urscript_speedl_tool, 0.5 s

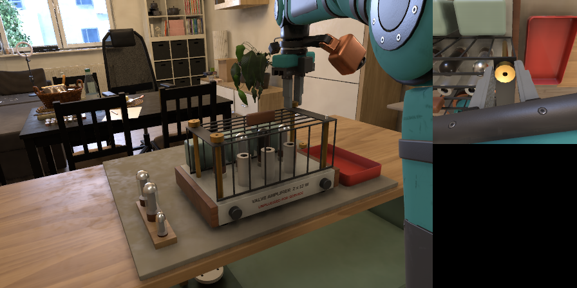R 188 184 782, 0 100 0, 79 0 62, 28. Camera 399, -2 35 94, 100 6 0

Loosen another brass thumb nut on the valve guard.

speedl(in_tool([0.000, 0.001, -0.002, 0.01, -0.01, -2.09]), a=5)
rq_move(228)
